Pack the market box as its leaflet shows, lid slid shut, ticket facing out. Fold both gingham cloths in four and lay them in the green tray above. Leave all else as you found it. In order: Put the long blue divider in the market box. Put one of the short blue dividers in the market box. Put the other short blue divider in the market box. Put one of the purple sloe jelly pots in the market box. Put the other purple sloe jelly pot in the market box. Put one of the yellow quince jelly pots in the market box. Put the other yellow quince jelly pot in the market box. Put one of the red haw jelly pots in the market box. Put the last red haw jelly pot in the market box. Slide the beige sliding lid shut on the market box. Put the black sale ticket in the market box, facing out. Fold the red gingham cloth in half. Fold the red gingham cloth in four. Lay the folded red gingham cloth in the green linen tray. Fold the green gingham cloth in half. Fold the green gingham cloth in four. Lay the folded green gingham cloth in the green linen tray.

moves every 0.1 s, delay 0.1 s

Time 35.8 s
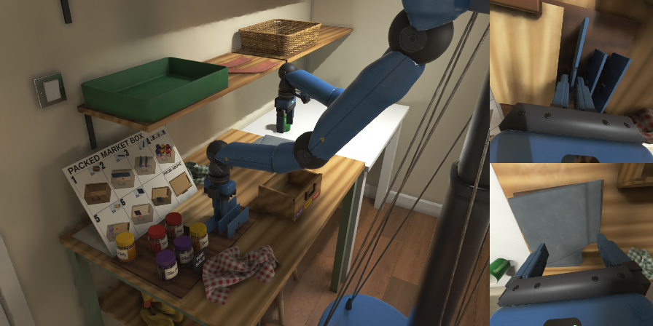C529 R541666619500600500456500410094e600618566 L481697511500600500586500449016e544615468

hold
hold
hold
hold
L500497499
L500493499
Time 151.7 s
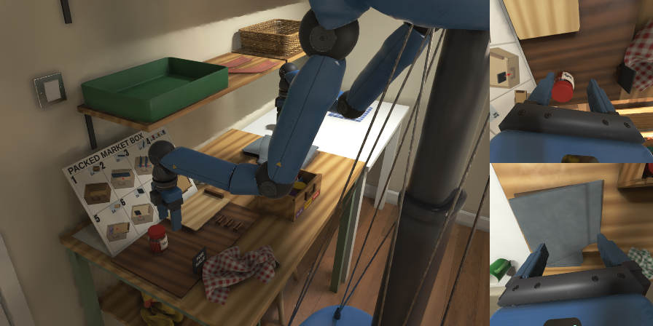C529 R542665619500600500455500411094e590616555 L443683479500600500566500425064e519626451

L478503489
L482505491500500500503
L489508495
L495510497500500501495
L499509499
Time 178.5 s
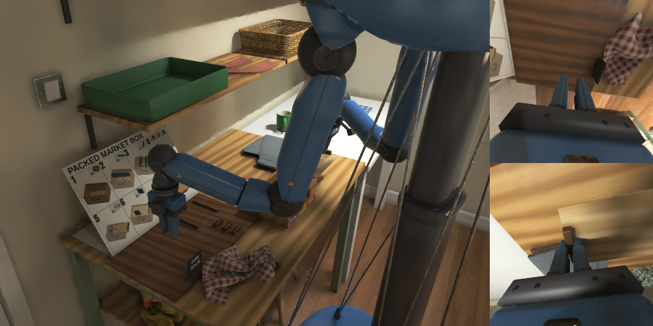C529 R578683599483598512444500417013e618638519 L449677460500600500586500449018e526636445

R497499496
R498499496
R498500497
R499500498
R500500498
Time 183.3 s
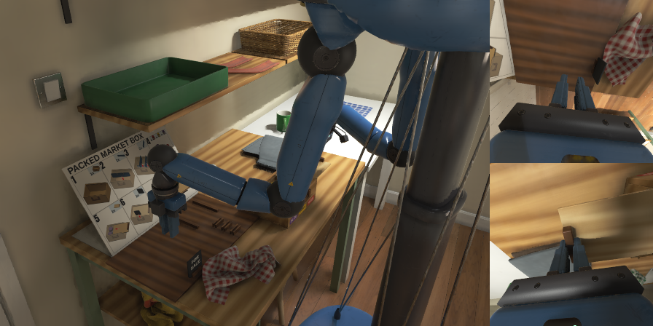C529 R569683585483598512444500417013e622638512 L449677460500600500586500449018e526636445

R496499493
R494499491
R493500490
R493500489
R493499488
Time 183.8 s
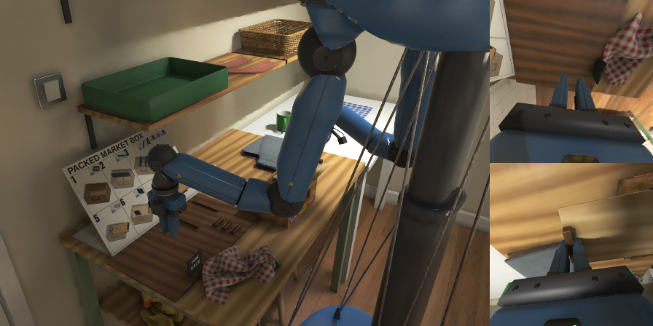C529 R566683581483598512444500417013e623637511 L449677460500600500586500449018e526636445

R492499489
R492500489
R493500489
R493499489
R494499490
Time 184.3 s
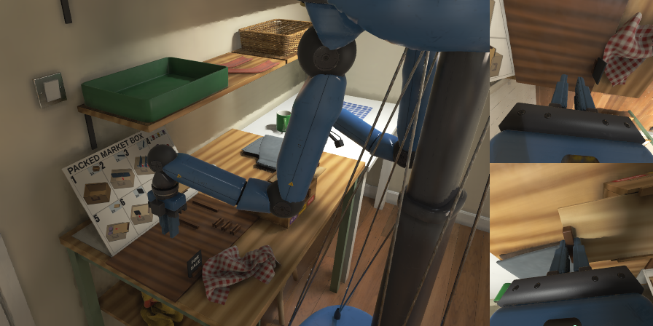C529 R562683574483598512444500417013e626637509 L449677460500600500586500449018e526636445

R496500493
R497500495
hold
hold
hold
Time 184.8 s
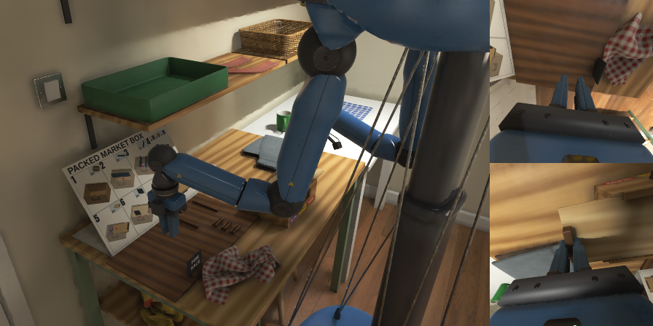C529 R560683571483598512444500417013e627637509 L449677460500600500586500449018e526636445

R498500499
R497500497
R496499494
R495499491
R494500490
R493500490
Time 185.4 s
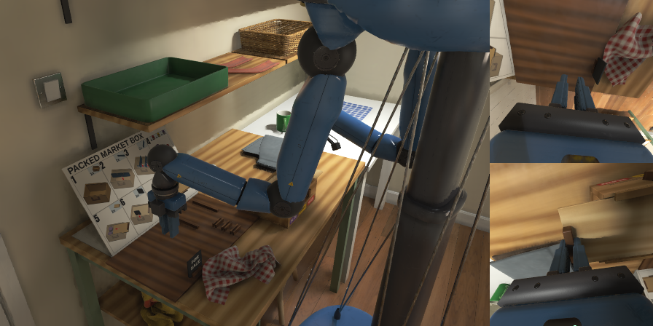C529 R558683569483598512444500417013e627637509 L449677460500600500586500449018e526636445

R493500490
R493500490
R493500489
R493500489
R494500490
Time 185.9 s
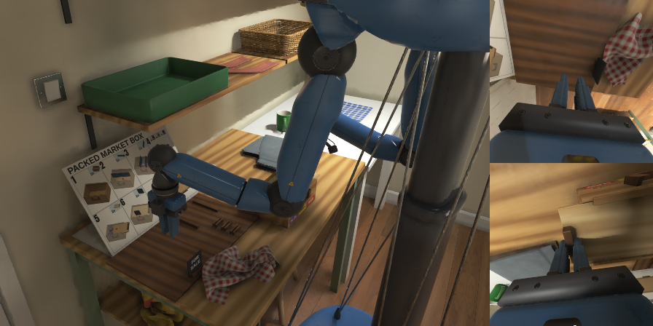C529 R554683563483598512444500417013e629637510 L449677460500600500586500449018e526636445

R494500491
R496500493
R497500496
hold
hold
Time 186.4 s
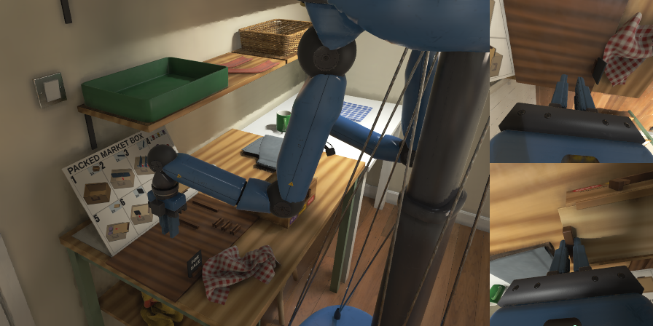C529 R552683559483598512444500417013e629637511 L449677460500600500586500449018e526636445

hold
R500500499
R499500498
R498500497
R498500497
R498500497
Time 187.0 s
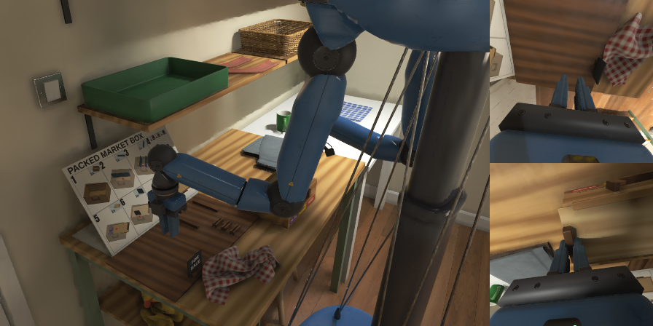C529 R551683558483598512444500417013e629637511 L449677460500600500586500449018e526636445

R498500496
R498500497
R498500498
hold
R499500499
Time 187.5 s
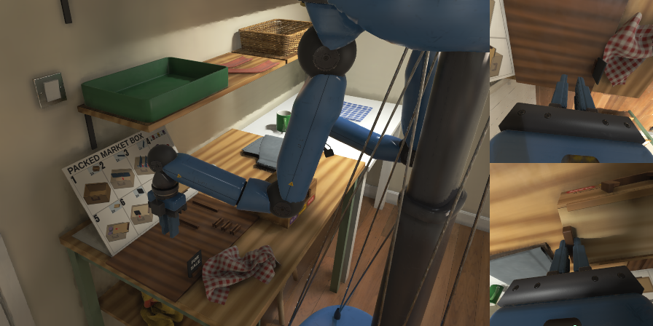C529 R550683556483598512445500417013e629637511 L449677460500600500586500449018e526636445

hold
R499500499
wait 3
R499500499500500500515
R500500499500500500506
hold
hold
R500500500500500500507
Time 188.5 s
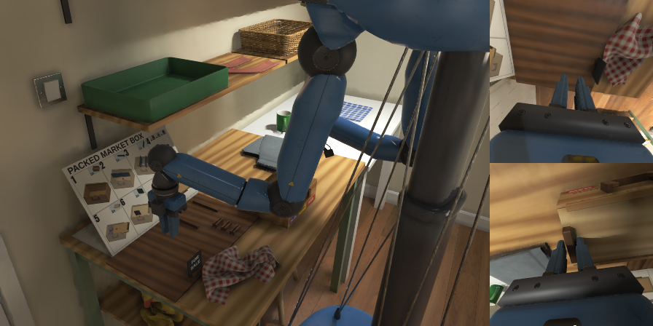C529 R550683556483598512444500417019e629637511 L449677460500600500586500449018e526636445

hold
R500500501
hold
hold
hold
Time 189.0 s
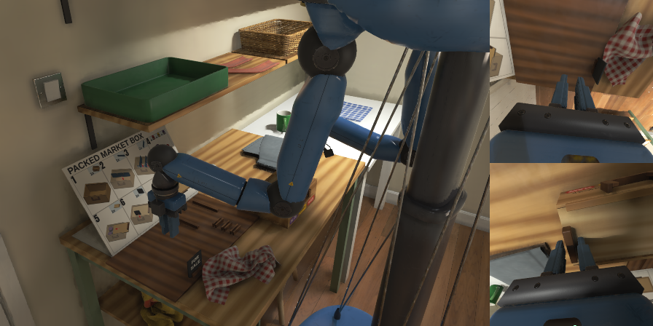C529 R550683556483598512444500417026e629637511 L449677460500600500586500449018e526636445

hold
R500499500
R500498500
R500494500
R500490500
R500487500
R500486500
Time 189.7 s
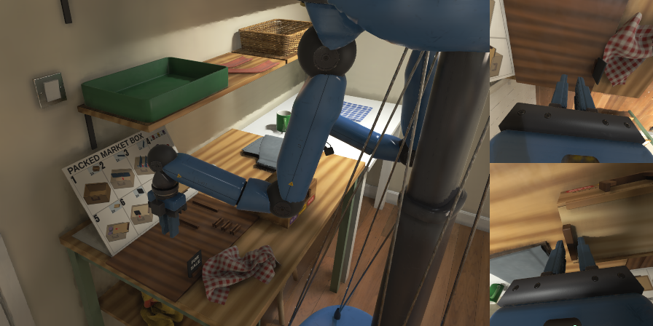C529 R550681556483598512444500417026e629637512 L449677460500600500586500449018e526636445

R500489500
R500493500
R500496500
hold
hold
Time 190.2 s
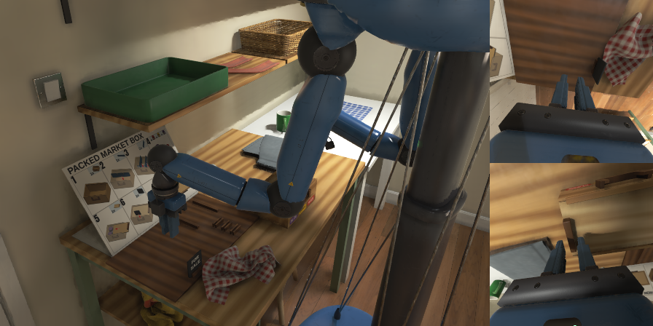C529 R550676556483598512444500417026e628637512 L449677460500600500586500449018e526636445

R500499506499500500507 L504501498
R500497514499500499514 L510504495500500500503
R500495525499499498500 L517507491
R499493533498498497500 L522508488
R498493538498498496500 L525510487500501500500
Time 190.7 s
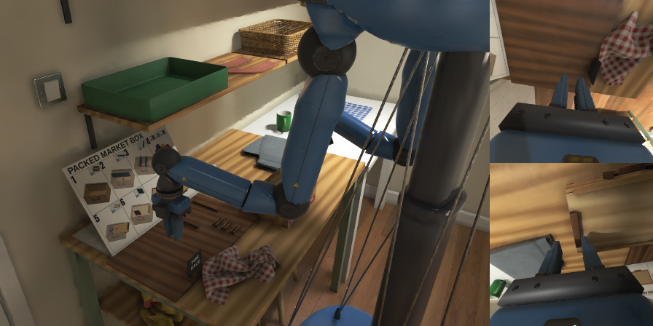C529 R550675562484598510445500417040e623638514 L453679458500600500586500449018e530637444

R497493541498498496500 L524511488500501500495
R496495541498498496500 L519511490
R495497541498498496500 L514511492
R495498541499497496500 L509508496500500500505
R495498541499497497500 L505505498
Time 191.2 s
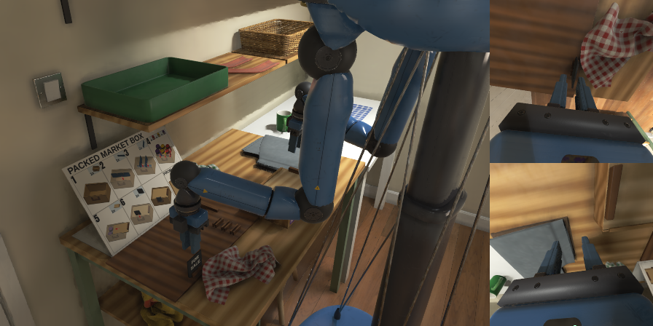C529 R548672585491599505448500414040e607637528 L465684452500600500585500448016e543638442

R494499541498497497500
R494499541498497496500
R495498540499497497500 L500500500
R496498536499498497500
R497498527500498498500
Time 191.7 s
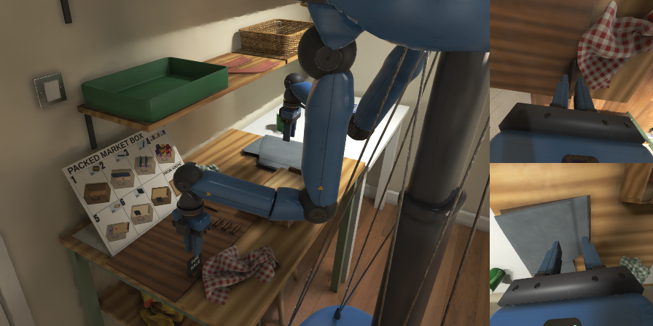C529 R544671608497600501454499411040e595630546 L466686451500600500585500448016e545638442

R498498517500499499500
R499499508
hold
hold
hold
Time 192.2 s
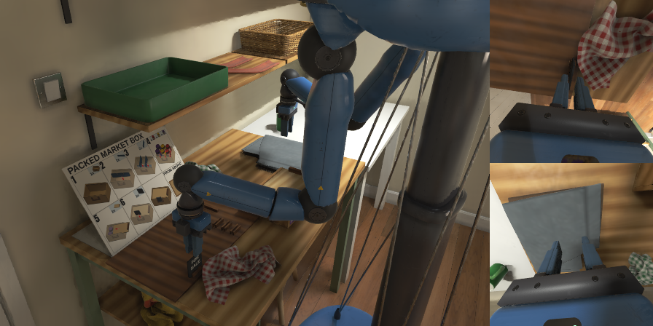C529 R543671616500600500455500411040e591626554 L466686451500600500585500448016e545638442

hold
L500502500
L500504500
L500507500
L500510500
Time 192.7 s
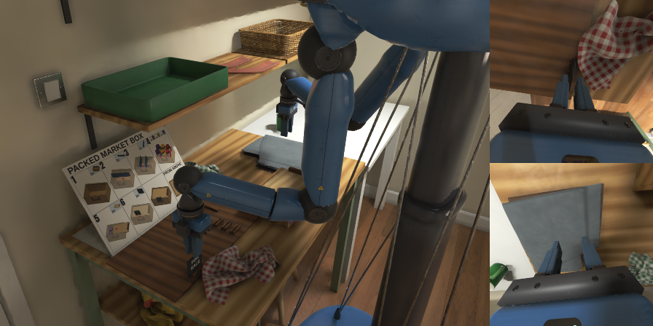C529 R543671616500600500455500411040e591626553 L466687451500600500585500448016e545638442

L500511500
L500510500
L500508500
L500505500
hold
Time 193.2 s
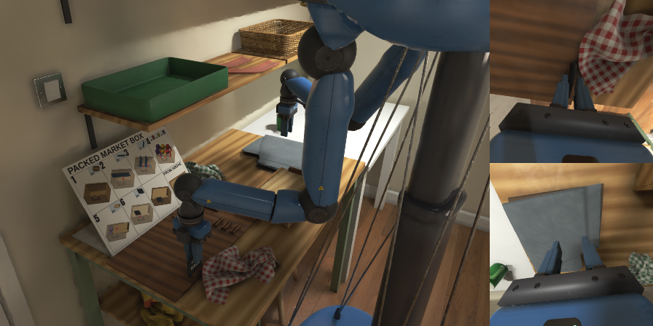C529 R543671616500600500455500411040e591626553 L466693452500600500585500448016e545638442

hold
hold
L501500500500500500484
hold
hold
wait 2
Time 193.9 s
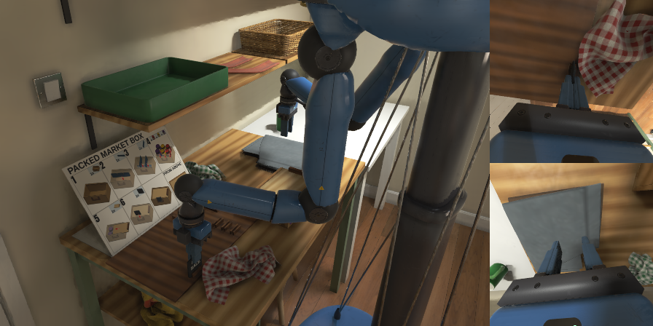C529 R543671616500600500455500411040e591626553 L466693452500600500585500448003e545638442

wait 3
L500497500
L500494500
L500489500
L501484500
L503480502
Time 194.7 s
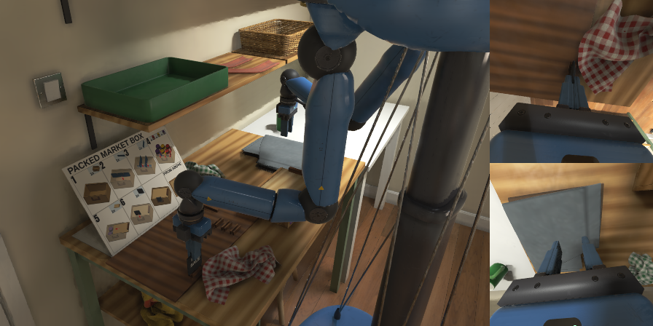C529 R543671616500600500455500411040e591626553 L466689452500600500585500448003e545638442

L506476504
L510475505
L515477507
L523483509
L530489511500501499500
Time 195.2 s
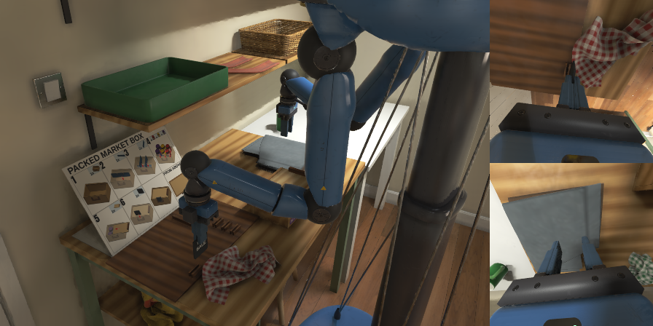C529 R543671616500600500455500411040e591626553 L472677455499600500585500448003e547638441

L535494512
L537497513501501500500
L538498513501501500500
L538497513
L538497513500501499500
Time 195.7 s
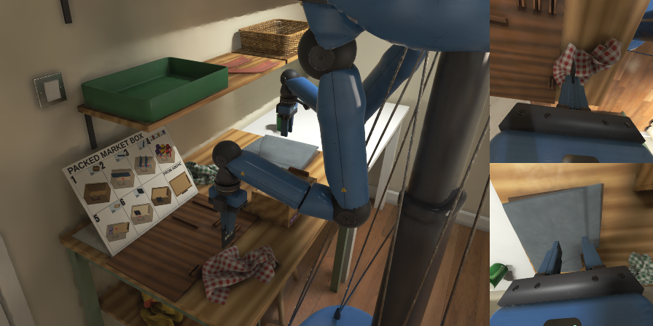C529 R543671616500600500455500411040e591626553 L492674462500600500584500446003e562635434

L538498513
L536498512501501500500
L533498511501501500500
L525499508
L516499506
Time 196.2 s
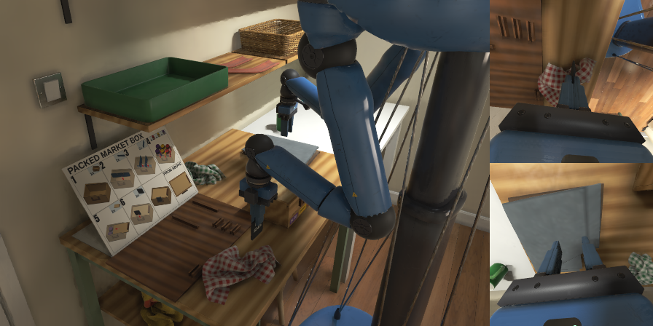C529 R543671616500600500455500411040e591626553 L511673469500600500583500445003e570630418

hold
L502500501
hold
L500500500
L500500501
L504500505
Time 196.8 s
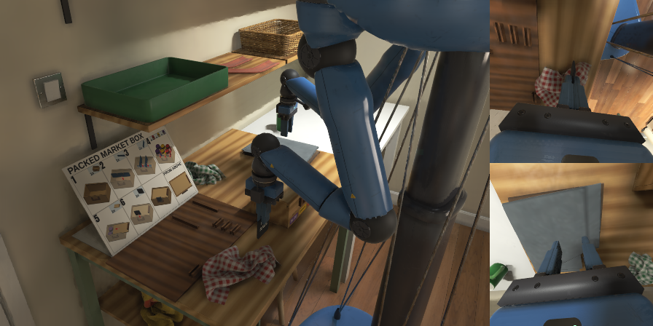C529 R543671616500600500455500411040e591626553 L514673470500600500583500445003e569629414

L509499510
L515499518
L520500525
L524500530
L526500532
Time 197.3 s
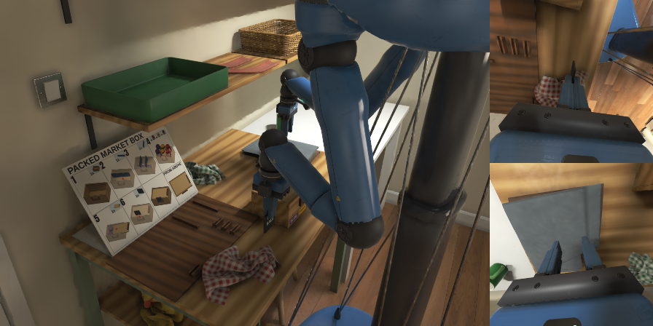C529 R543671616500600500455500411040e591626553 L520672477500600500583500445003e560630410

L526499532
L527499532
L527499532
L527500532
L526500532
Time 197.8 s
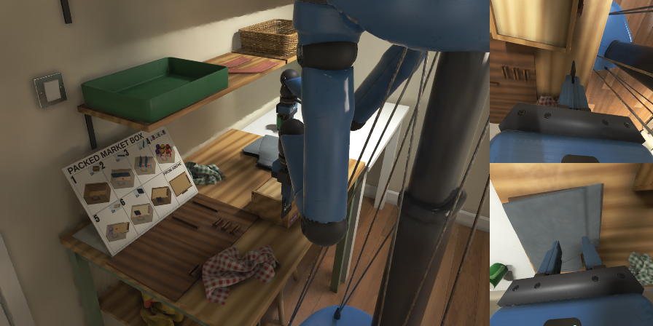C529 R543671616500600500455500411040e591626553 L535672495499600500583500445003e544635419

L525499532
L523499531
L520499529
L516500527
L513500525
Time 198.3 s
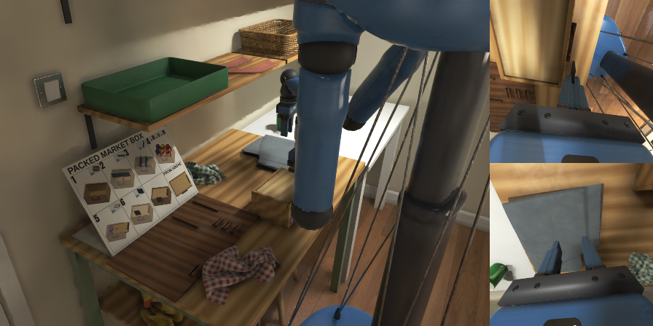C529 R543671616500600500455500411040e591626553 L548672513500600500583500445003e541638437

L511499522
L508499519
L503500514
L499500508
L498500503
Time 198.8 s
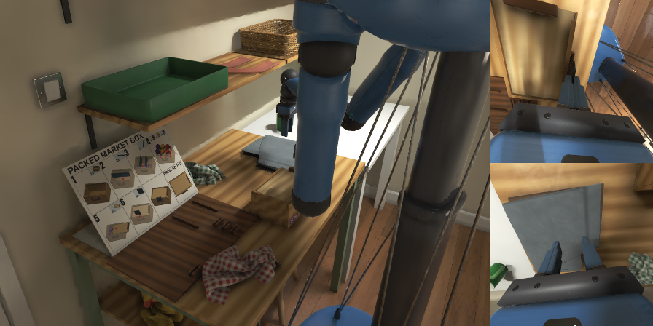C529 R543671616500600500455500411040e591626553 L553672524500600500583500445003e542638449

L498500501
L499500501
hold
hold
hold
hold
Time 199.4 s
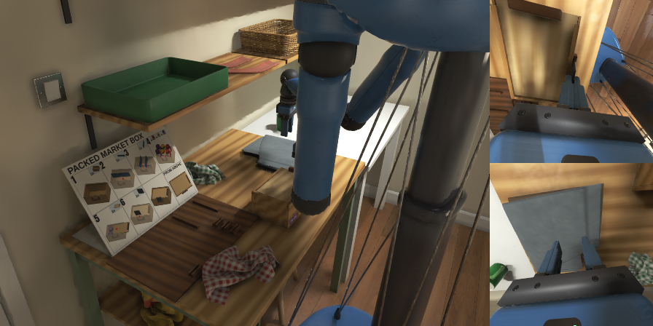C529 R543671616500600500455500411040e591626553 L552672525500600500583500445003e542638450

L500501500
L500502500
L501503500
L501503500
L500504500
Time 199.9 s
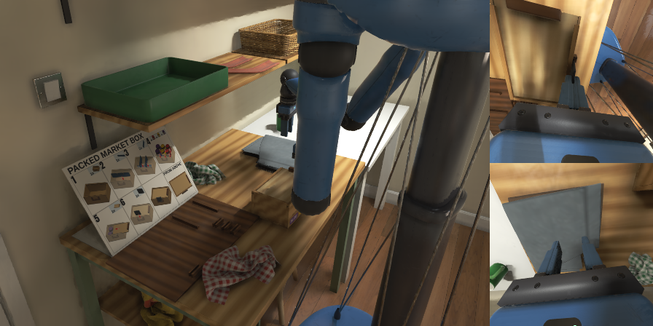C529 R543671616500600500455500411040e591626553 L552674525500600500583500445003e542638449

L500504500
L500504500
L500505500
L500506500
L500506500
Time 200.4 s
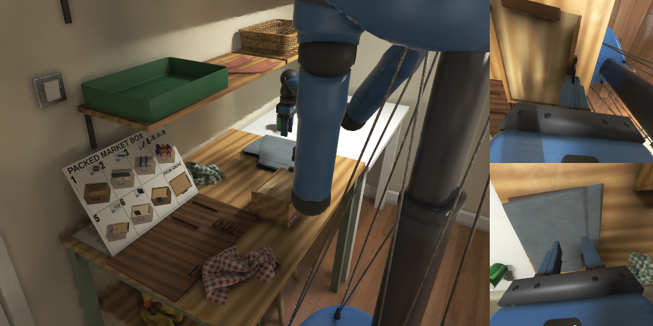C529 R543671616500600500455500411040e591626553 L552676526500600500583500445003e542638449

L500506499
L500506499
L500506500
L500504500
L500502500
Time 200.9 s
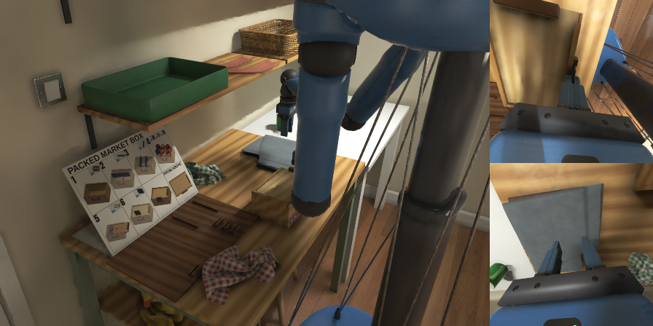C529 R543671616500600500455500411040e591626553 L552680525500600500583500445003e542638448

hold
hold
L500501500500500500514
L500501500500500500510
hold
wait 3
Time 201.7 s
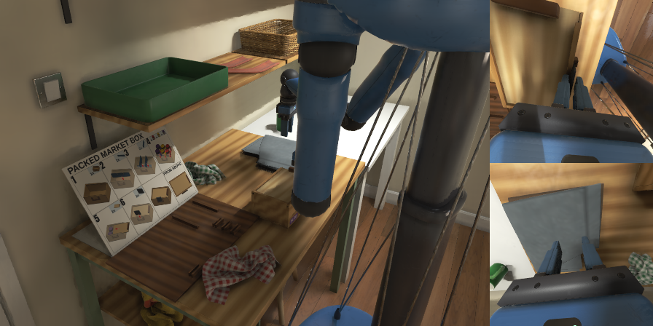C529 R543671616500600500455500411040e591626553 L552680525500600500583500445013e542638448

L500499500500500500505
hold
hold
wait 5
L501498500
L501495500
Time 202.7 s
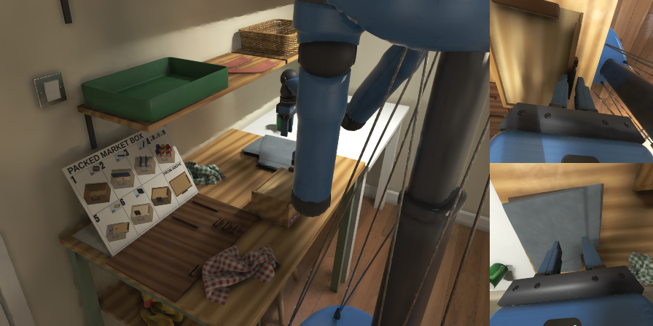C529 R543671616500600500455500411040e591626553 L552680525500600500583500445018e542638448

L500491500
L500487499
L500486500
L500488500
L500493500
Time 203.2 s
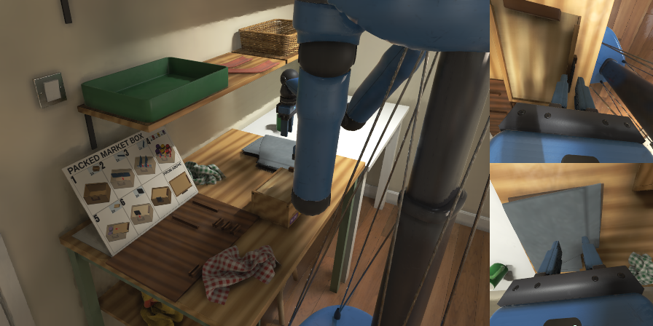C529 R543671616500600500455500411040e591626553 L552674526500600500583500445018e542638449

hold
hold
hold
R500497500 L500497500
R500491500e500492500 L500491500e500492499
R500484500e500483500 L500484500e500483499
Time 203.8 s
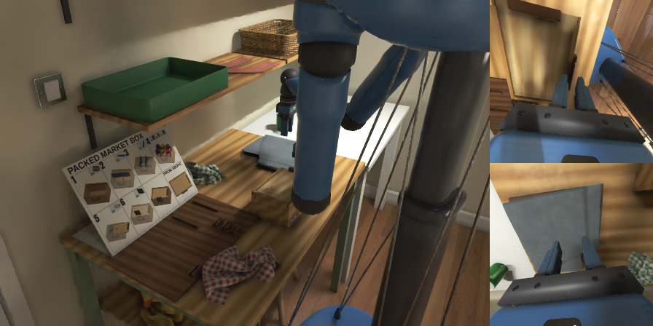C529 R543670616500600500455500411040e591626553 L552672526500600500583500445018e542637450

R501477500e500479500 L500478499e500479500
R501474499e499479501 L500474499e500480501
R500476499e499480500 L500476500e500480501
R500480500e499480500 L500480500e500480500
R500481500e500480500 L500481500e500480499
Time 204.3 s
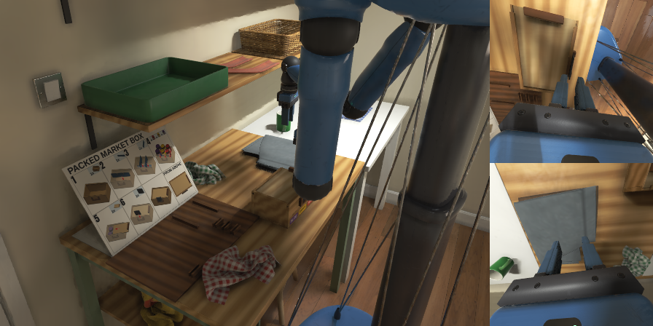C529 R543657616500600500455500411040e591615554 L552660525500600500583500445018e542627450

R500482500e500480500 L500482500e500480499
R500487500e500480499 L500487500e500480498
R500494499
hold
L500499500
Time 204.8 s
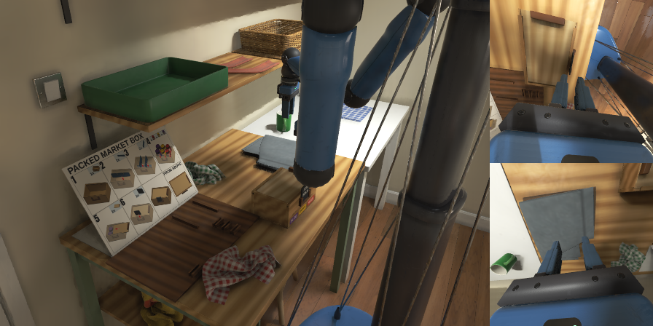C529 R543651616500600500455500411040e591605553 L552653525500600500583500445018e542617450

R500499501
hold
B499500501
B489501511
B474503527
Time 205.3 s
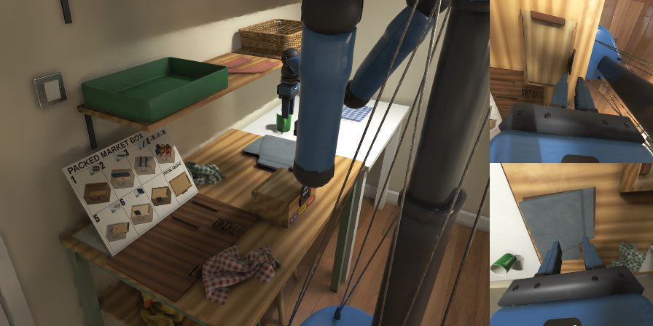C529 R543651616500600500456500410040e591606553 L552653525500600500584500445018e542617450

L502499496 B460504541
R503494493501499500500 B453505549
B453505549
B461504541
R500502503 B475502527
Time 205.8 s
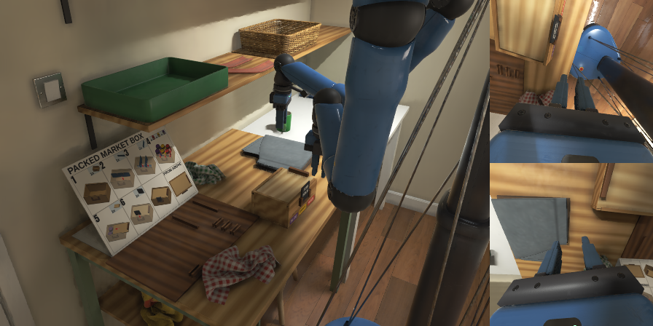C529 R534650586500600501472501404040e591606536 L558653498500600500591500460018e559617426

B491502511
B499508505
B497520508
B492531513
B489538515
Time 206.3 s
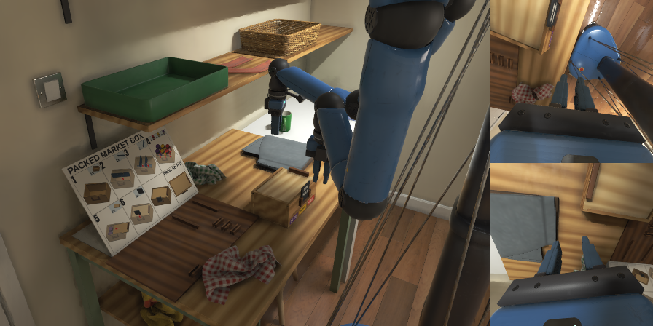C529 R528653579500600499476499403040e589606527 L556654492500600498593499464018e563617415

B488540516
B489536515
B492526511
B497513506
hold
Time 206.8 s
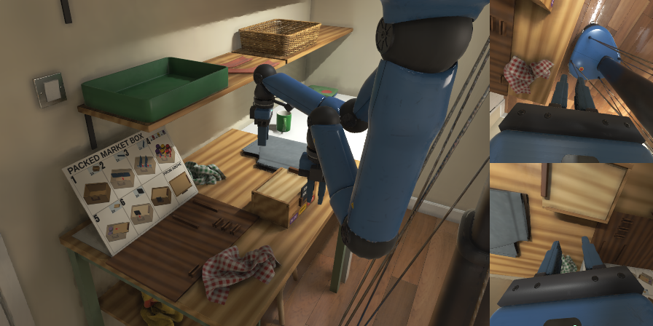C529 R515650550500600501482501402040e579606506 L548653466500600501595500469018e559617393

hold
hold
hold
hold
hold
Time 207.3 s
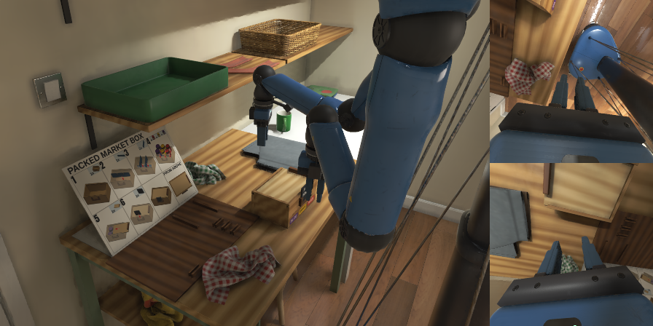C529 R516651554500600500482500402040e578606506 L548653469500600500595500469018e559617393

hold
hold
hold
hold
L498500497500503500504
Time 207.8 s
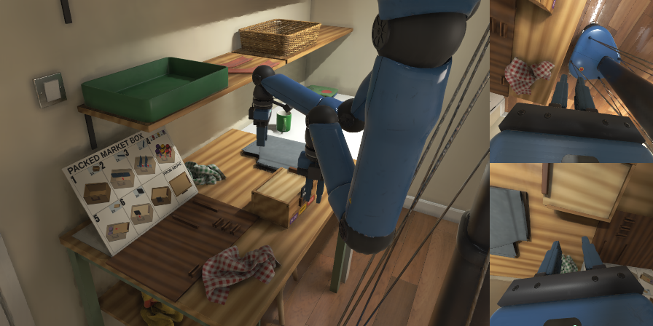C529 R515651553500600500482500402040e578606505 L548653469500600500595500469018e559617392

L495501494500506500503
L491502492500510500500
L488503491500515500504
L487504491500517500500
L486504491500518500500
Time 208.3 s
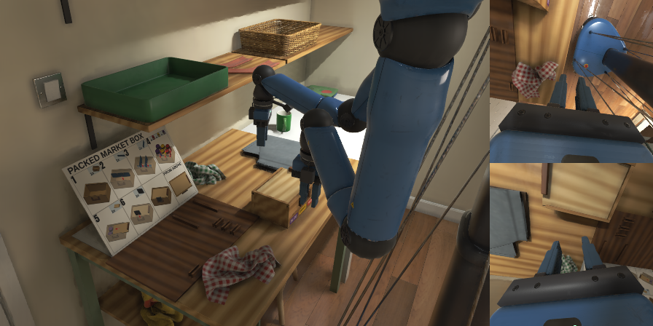C529 R515651553500600500482500402040e578606505 L544654464500600500588500452021e559618390

L486504490500518500500
L486504488500518500504
L485503488500518500500
L485503489500518501500
L486504490500518501500
